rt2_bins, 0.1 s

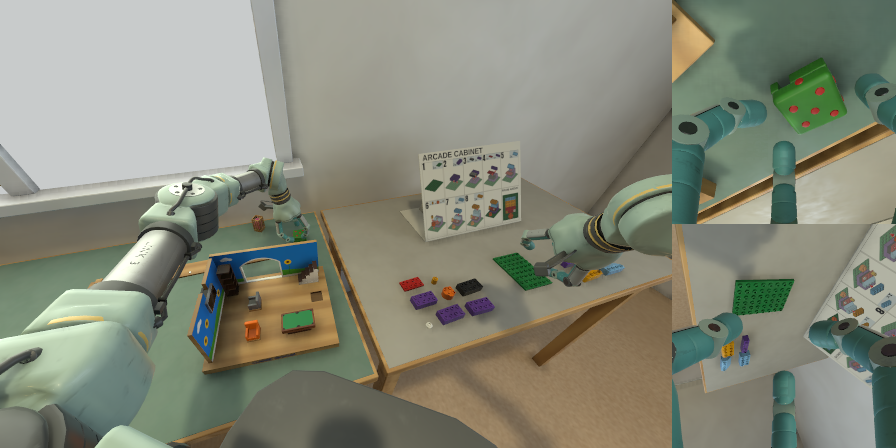R 580 -280 229, 59 -4 -81, 78 28 56, 49, tips 0 -41 146, 25 15 147, -24 14 147. L 661 345 40, 9 -19 -98, 89 45 0, 56, tips 0 62 147, 20 -11 147, -20 -11 147. Base. Camera 108 26 590, 74 24 -63, 31 -95 0

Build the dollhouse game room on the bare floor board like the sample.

0 128 128 128 128 128 128 167 128 128 128 128 128 128 128 128 128 128 128 125 128 128 128 155 128 128 128 128 128 128 128 128 128 128 128 128
